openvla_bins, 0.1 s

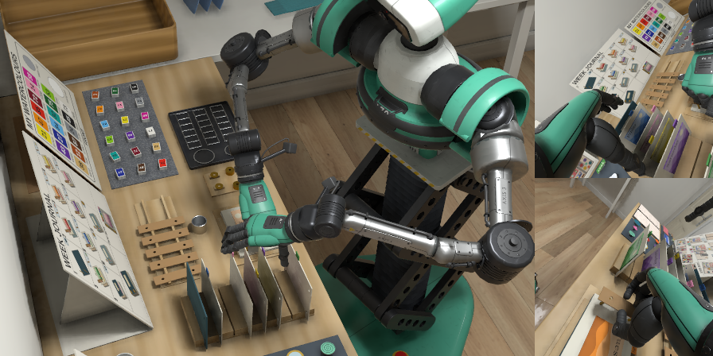R -6 130 2018, -1 75 66, 31 63 -71, 10, tips 17 29 107, 18 64 108, 6 44 65, -11 42 58, -22 41 52. L -20 146 1776, -21 64 74, 93 36 -5, 96, tips 15 12 123, 21 -106 124, 4 -106 125, -13 -107 122, -28 -104 102. Base. Camera 1553, 1 -71 -70

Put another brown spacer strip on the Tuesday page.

128 130 130 128 129 129 0 128 128 128 128 128 128 128 128 128 128 128 128 128 128 128 128 128 128 128 128 128 255 128 128 128 128 128 128 128 128 128 128 128 128 128 128 128 128 128 128
